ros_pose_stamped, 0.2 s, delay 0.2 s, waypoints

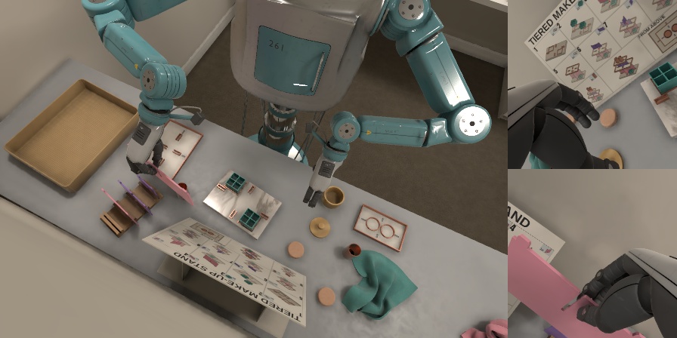R 548 -216 332, 0 0 -100, 95 -32 0, 0, tips 15 40 124, 24 54 126, 6 54 125. L 399 180 172, 1 0 -100, -100 0 -1, 56, tips 15 -11 125, 24 -82 126, 6 -82 125. Base. Camera 798 84 1009, -43 -9 -90, -32 95 6
right_pose: {position: {x: 0.5478, y: -0.2161, z: 0.3322}, orientation: {x: -0.814, y: -0.581, z: 0.000, w: 0.000}}
right_gripper: {position: 0.0000}
right_thumb: {thumb_x: 0.0152, thumb_y: 0.0403, thumb_z: 0.1240}
right_index: {index_x: 0.0241, index_y: 0.0541, index_z: 0.1255}
right_middle: {middle_x: 0.0060, middle_y: 0.0541, middle_z: 0.1248}
left_pose: {position: {x: 0.3992, y: 0.1804, z: 0.1720}, orientation: {x: -0.706, y: 0.708, z: -0.001, w: 0.004}}
left_gripper: {position: 0.0562}
left_thumb: {thumb_x: 0.0152, thumb_y: -0.0111, thumb_z: 0.1247}
left_index: {index_x: 0.0239, index_y: -0.0823, index_z: 0.1255}
left_middle: {middle_x: 0.0065, middle_y: -0.0823, middle_z: 0.1255}
base: {forward: 0.0000, left: 0.0000, turn_left: 0.000}

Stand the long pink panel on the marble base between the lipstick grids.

right_pose: {position: {x: 0.5490, y: -0.2160, z: 0.3686}, orientation: {x: -0.814, y: -0.581, z: -0.001, w: 0.000}}
right_thumb: {thumb_x: 0.0172, thumb_y: 0.0560, thumb_z: 0.1177}
right_index: {index_x: 0.0220, index_y: 0.0474, index_z: 0.1225}
right_middle: {middle_x: 0.0055, middle_y: 0.0464, middle_z: 0.1210}
left_pose: {position: {x: 0.3992, y: 0.1801, z: 0.2079}, orientation: {x: -0.701, y: 0.713, z: 0.001, w: -0.001}}
left_thumb: {thumb_x: 0.0152, thumb_y: -0.0112, thumb_z: 0.1247}
left_index: {index_x: 0.0238, index_y: -0.0828, index_z: 0.1255}
left_middle: {middle_x: 0.0064, middle_y: -0.0829, middle_z: 0.1255}
base: {forward: -0.0001, left: 0.0005, turn_left: 0.000}
